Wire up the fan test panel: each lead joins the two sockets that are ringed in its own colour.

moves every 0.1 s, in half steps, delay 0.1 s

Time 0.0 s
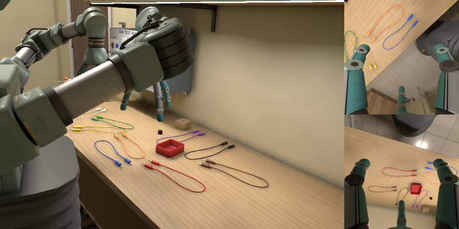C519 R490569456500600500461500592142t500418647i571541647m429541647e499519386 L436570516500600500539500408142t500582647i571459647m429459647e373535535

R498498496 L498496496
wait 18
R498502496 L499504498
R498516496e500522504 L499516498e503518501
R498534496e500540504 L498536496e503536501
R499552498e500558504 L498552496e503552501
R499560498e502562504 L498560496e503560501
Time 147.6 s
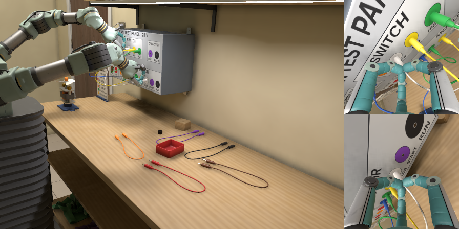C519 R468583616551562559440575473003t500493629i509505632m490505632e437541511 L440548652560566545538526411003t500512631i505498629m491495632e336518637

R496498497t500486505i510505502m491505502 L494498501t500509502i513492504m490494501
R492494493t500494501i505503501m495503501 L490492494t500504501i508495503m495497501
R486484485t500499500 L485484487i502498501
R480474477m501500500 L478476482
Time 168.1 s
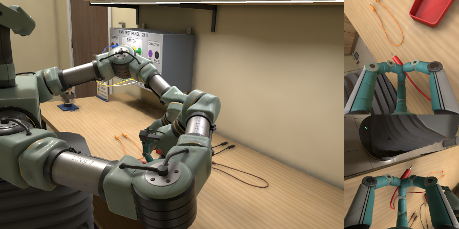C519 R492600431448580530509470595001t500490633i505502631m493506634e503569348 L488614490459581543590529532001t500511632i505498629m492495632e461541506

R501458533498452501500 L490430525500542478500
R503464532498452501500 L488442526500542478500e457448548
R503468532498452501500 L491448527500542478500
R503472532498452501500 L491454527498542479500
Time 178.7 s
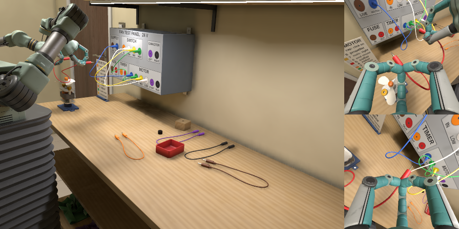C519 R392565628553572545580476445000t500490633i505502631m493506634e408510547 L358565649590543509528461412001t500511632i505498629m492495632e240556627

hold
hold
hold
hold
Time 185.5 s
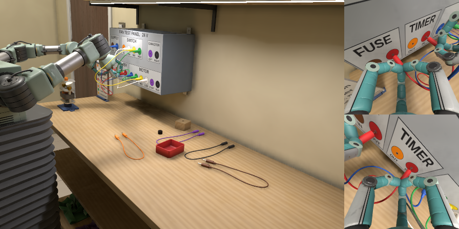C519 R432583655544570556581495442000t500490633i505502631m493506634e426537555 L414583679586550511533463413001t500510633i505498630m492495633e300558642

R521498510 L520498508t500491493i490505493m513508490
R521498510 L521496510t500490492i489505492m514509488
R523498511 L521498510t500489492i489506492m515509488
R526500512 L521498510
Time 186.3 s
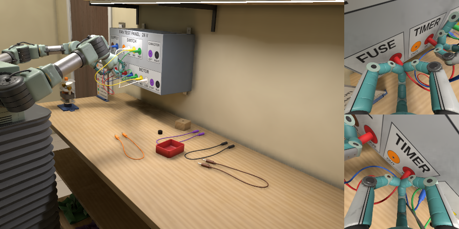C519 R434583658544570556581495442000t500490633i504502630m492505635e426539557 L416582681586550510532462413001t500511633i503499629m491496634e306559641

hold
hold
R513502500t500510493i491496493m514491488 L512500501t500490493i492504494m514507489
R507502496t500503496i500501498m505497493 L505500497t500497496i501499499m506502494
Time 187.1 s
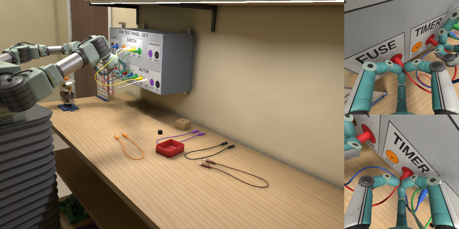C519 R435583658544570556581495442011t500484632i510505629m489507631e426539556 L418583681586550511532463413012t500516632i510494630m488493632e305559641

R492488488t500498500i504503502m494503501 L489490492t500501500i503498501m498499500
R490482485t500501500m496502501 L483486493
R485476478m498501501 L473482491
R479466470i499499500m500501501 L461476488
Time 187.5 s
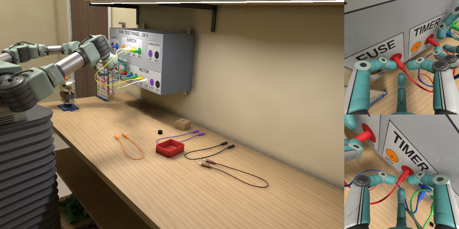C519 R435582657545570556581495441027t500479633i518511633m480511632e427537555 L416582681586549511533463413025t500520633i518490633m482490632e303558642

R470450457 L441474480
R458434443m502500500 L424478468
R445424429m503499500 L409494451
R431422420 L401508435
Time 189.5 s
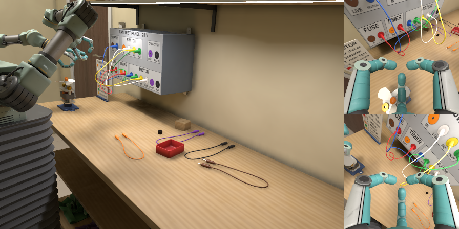C519 R399554620545570556581495442024t500480633i517510633m482511633e419506534 L373568653586550511533463413025t500520633i518490633m482490632e254549633

B500499500
B498492500
B495482500
B492470500
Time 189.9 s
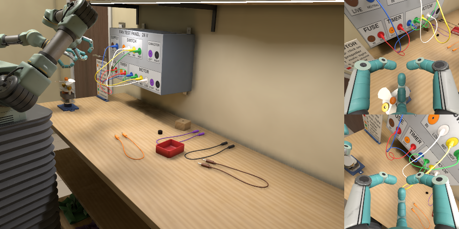C519 R399554620545570556581495442024t500480633i517510633m482511633e420506533 L373568653586549511533462413025t500520633i518490633m482490632e255549632

L508492485503500501500 B490460500
B487451500
L504498494 B485444500
B484438501
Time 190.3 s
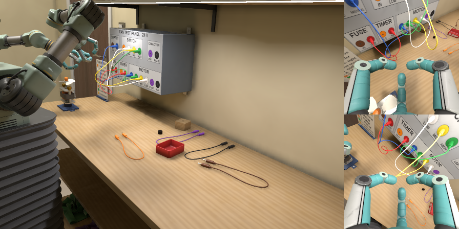C519 R409554607545570556581495442024t500480633i517510633m482511633e430506520 L384568640586550511533463413025t500520633i518490633m482490632e265549620

B483434501
B483432500
B482432500
B483434500
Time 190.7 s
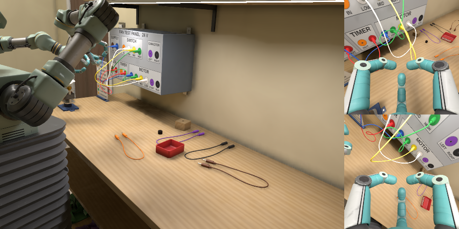C519 R426554585545570556581495442024t500480633i517510633m482511633e447506500 L401568619586550511533463413025t500520633i518490633m482490632e282549599

B484437500
B485443500
B487450501
B489459501
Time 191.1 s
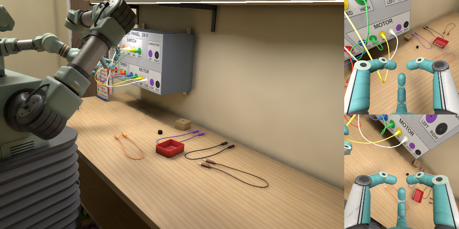C519 R443554564544570556581495442024t500480633i517510633m482511633e463506479 L418568597586550512533463413025t500520633i518490633m482490632e298550577

B492468500
B494479500
B498490500
hold
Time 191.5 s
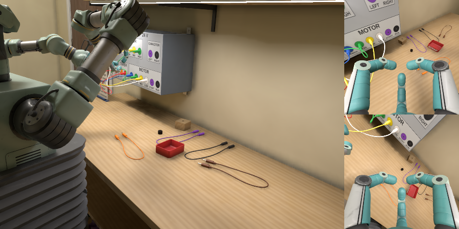C519 R452554552544570556581495442024t500480633i517510633m482511633e472506468 L427568586586550512533463413025t500520633i518490633m482490632e307550566

hold
hold
hold
hold
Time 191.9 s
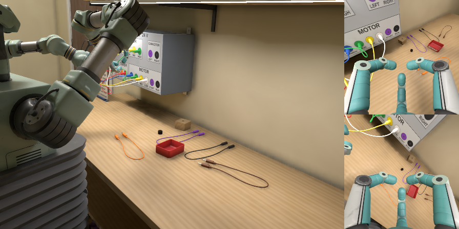C519 R452554554544570556581495442024t500480633i517510633m482511633e472506468 L426569587586550511533463413025t500520633i518490633m482490632e308550566

hold
hold
hold
R503516496502500504500 L499504494496492500500
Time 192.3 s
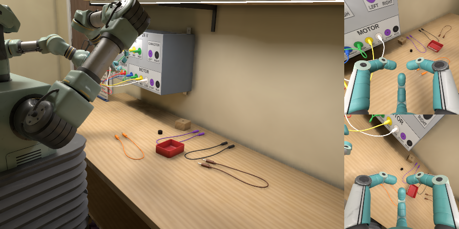C519 R452554553544570556581495442024t500480633i517510633m482511633e473506467 L427568586586550512533463413025t500520633i518490633m482490632e308549566

R509534491505500511500 L498512487494482501500
R516560488510500520500 L499518480488472504500
R520574486513498527500 L498520479487464504500
R521584488515498535500 L499520480484460504500
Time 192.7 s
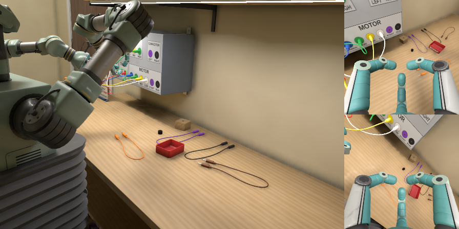C519 R453559552541571558581500442024t500480633i517510633m482511633e477509467 L426570585585551517540460417025t500520633i518490633m482490632e307549565

R519584488515498539500 L498520483483456502500
R520580490512500543500 L496518484482456500500
R520576490509500545500 L496516484481454498500
R520572490505500547500 L499514485483454497500
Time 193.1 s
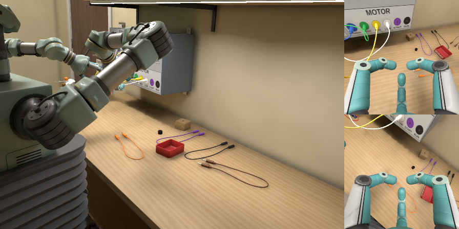C519 R456573551525573564579522443024t500480633i517510633m482511633e492523466 L426575583578554531559454434025t500520633i518490633m482490632e310546565

R517572489502500546500 L499514485483454497500
R518572491500500545500 L499514485483456497500e550474506
R516574492495502545500 L500512487483456497500
R517574494494502546500 L500512487485454496500
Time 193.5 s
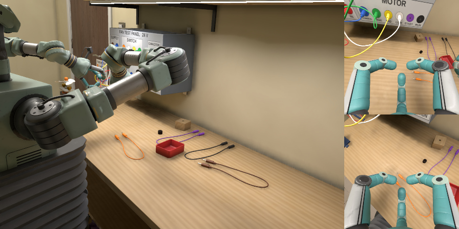C519 R458586550505575566570544444024t500480633i517510633m482511633e505540462 L425578581568557545573447456025t500520633i518490633m482490632e316543567

R515576495489502546500 L500512487484454495500
R514582497486504543500 L500512487484454495500
R512588501483504542500 L498512487484456495500
R508598507481504538500 L498512487486456494500
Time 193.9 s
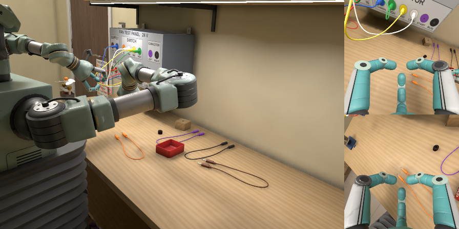C519 R460600549486578561556557440024t500480633i517510633m482511633e512556458 L425580580557561556580442482025t500520633i518490633m482490632e325538568

R504604512481504534500 L498512487486454494500
R496596515485502523500 L499512489487454491500
R489580519491500513500 L499512489487454491500
R488556517 L499512489487454491500
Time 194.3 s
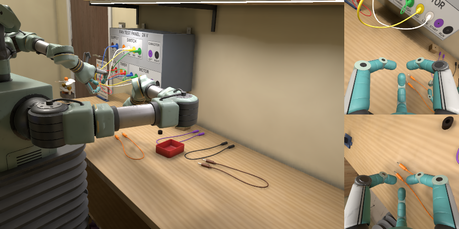C519 R461617551471580553542560432024t500480633i517510633m482511633e513571459 L424583578543564564578438509025t500520633i518490633m482490632e335535568

R489538514 L499512489487454491500e564482493
R495520507 L499512489488454490500
L499510489488456490500
L499510489490456489500
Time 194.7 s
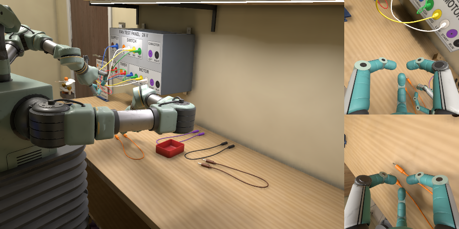C519 R459625554469580552541560432024t500480633i517510633m482511633e511577461 L424585577529567568569436534025t500520633i518490633m482490632e345531567

L499512489490454489500
L500512491490454489500
L500512491490454489500
L498512492492454488500
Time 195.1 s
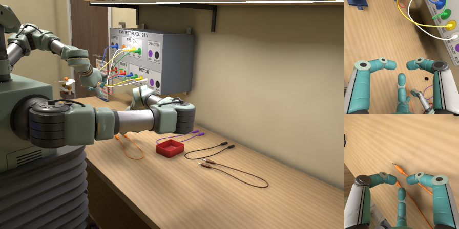C519 R459626554469580552541560432024t500480633i517510633m482511633e511577462 L423588576515570570553435554025t500520633i518490633m482490632e354530565

L497512490492454488500
L497512490494454487500
L497512490494454487500
L497514490496456487500e538502492
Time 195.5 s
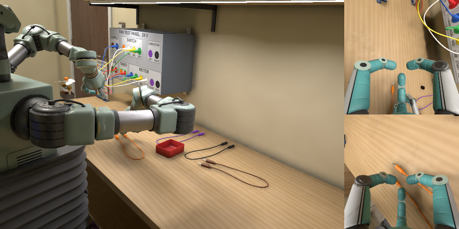C519 R459626554469580552541560432024t500480633i517510633m482511633e511577462 L423590575501573568531435569025t500520633i518490633m482490632e361531565

L499514489496456487500e536500491
L497514490496454487500
L497514490496454487500
L497518490496454487500
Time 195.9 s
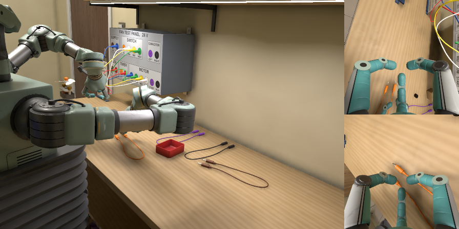C519 R459626554469580552541560432024t500480633i517510633m482511633e511577462 L422593573489575565507435576025t500520633i518490633m482490632e367531563

L497518490497454486500
L496520488498454487500e530512497
L496520487498456487500e527512496
L496520487499460489500
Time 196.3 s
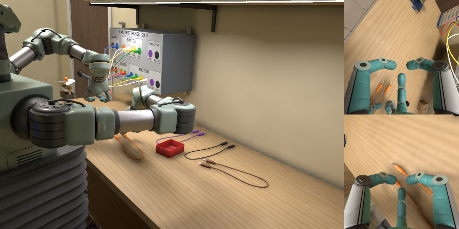C519 R459626554469580552541560432024t500480633i517510633m482511633e511577462 L422597571478578559481438576025t500520633i518490633m482490632e372534563

L496520487499466489500
L496514491499478494500
hold
hold
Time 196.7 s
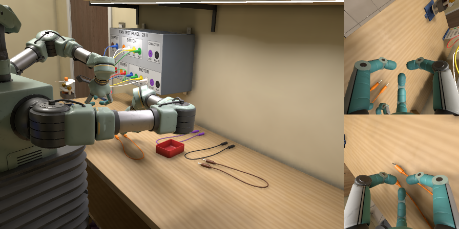C519 R459626554469580552541560432024t500480633i517510633m482511633e511577462 L421600569471580553462440570025t500520633i518490633m482490632e375536563

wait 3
R497498499 L498498501
R496498500 L496498502
hold
hold
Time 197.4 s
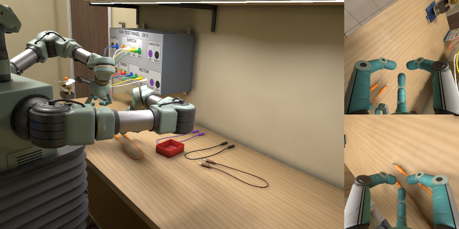C519 R459626554469580552541560432024t500480633i517510633m482511633e511577462 L421601569470580552461440570025t500520633i518490633m482490632e375537563

hold
hold
R495508509
R492520520500498500500
R488534530
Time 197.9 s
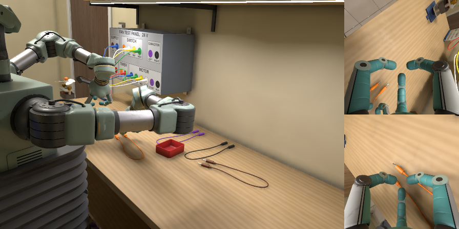C519 R459626555469580552541560432024t500480633i517510633m482511633e511577462 L421601569470580552461440570025t500520633i518490633m482490632e374537563

R487538533500496500500
R486536529
R486530522
R489522514
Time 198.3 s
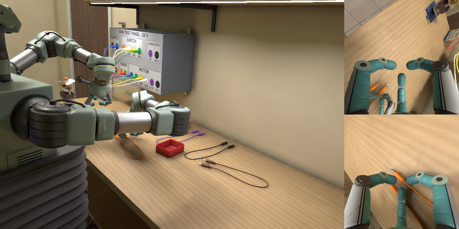C519 R457633560468580551542560432024t500480633i517510633m482511633e508581467 L421601570470580552461440570025t500520633i518490633m482490632e374537563

R491514509t500504500i496498500m504497500
R493508504m505497500
R496504502t500504500i495497500m505497499
Rt500504500i495497500m505497499
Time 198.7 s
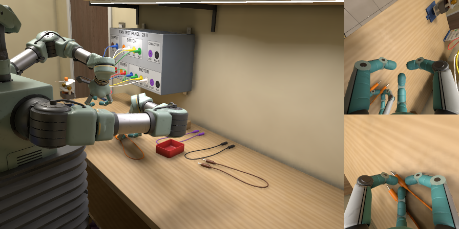C519 R456636562468580551542560432017t500483633i514508633m486508633e506583469 L421601569470580552461440570025t500520633i518490633m482490632e374537563

Rt500504500i495498500m505497500
Rt500504500i495498500
Rt500504500i495498500m499501500
Rt500501499i496498497m503499497
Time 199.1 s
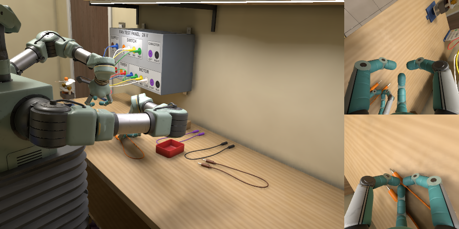C519 R456636562468580551542560432008t500488633i510506634m489505634e506583469 L421601569470580552461440570025t500520633i518490633m482490632e374537563

R499498498t500502498i495497495m506497496
R499494498m507497496
R499486498
R499474498i494498496m506497496
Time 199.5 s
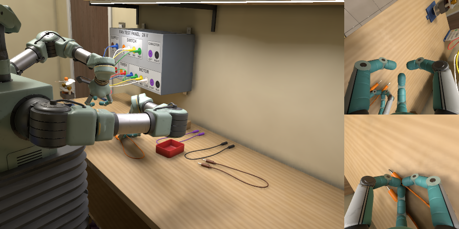C519 R456636562468580551542560432006t500489631i509505633m490505632e506583469 L421601570470580552461440570025t500520633i518490633m482490632e374537563

R498466496i494497495m506497495
R499454498t500503499i493497495m507497495
R506444495t500504499i492497495m508497495 L500498496
R530438485t500504498i491497494m509497494 L511500486
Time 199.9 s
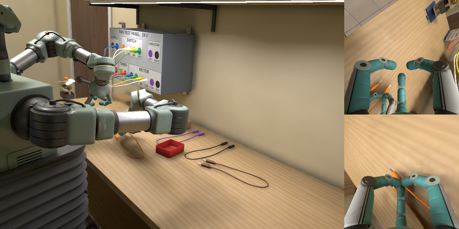C519 R456630562468580551542560432003t500491630i509503632m491503632e507581469 L421601570470580552461440570025t500520633i518490633m482490632e374537563

R559440471i490496493m510496493 L525504474500502500500
R589452458t500504498i489495492m511496492 L545510455500506500500
R605466450m512495492 L560516441500508500500
R613478449t500504498i488495492 L574522428500512500500
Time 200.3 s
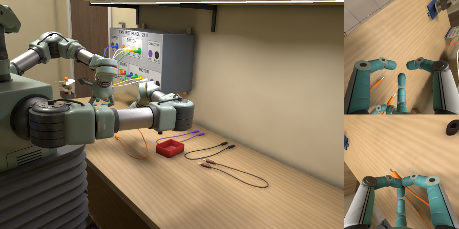C519 R466621557468580551542560432002t500493629i509503632m491503632e511575463 L426602565471580553462440571025t500520633i518490633m482490632e379537562

R611484449t500505497i487494490m513494490 L583526419500516500500
R602490454t500506497i486494490m514494490 L588532416500518500500
R589492458i485494489m514494489 L585542420500518500500
R569496468 L577560435499516498500e583544452
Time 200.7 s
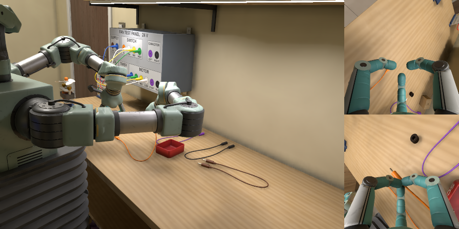C519 R485619549468580551542561433001t500493630i509503633m491503633e516574451 L440607552476580555469440573025t500520633i518490633m482490632e394540554

R549496478 L564574453499514498500e568552462
R527496487 L537578480501510497500
L513570500
L498552514
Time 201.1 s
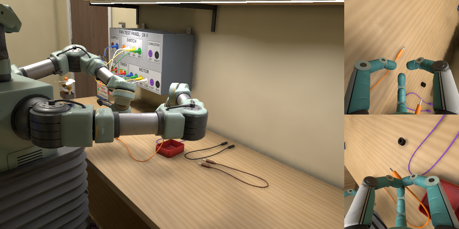C519 R494619545468580551542561433001t500493630i509503633m491503633e518574445 L450619544480580557474440575025t500520633i518490633m482490632e406548547

L494534514
L494518510
hold
hold
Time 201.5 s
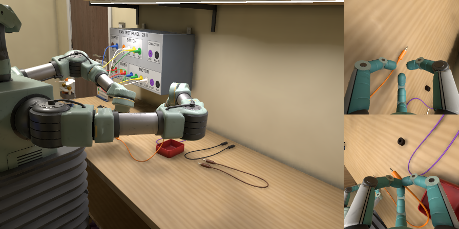C519 R494619545468580551542560432001t500493630i509503633m491503633e518574445 L450626547481580557474440575025t500520633i518490633m482490632e406553549

L497498499
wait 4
R496496500
hold
hold
L495510509500492500500
L495522518500484500500
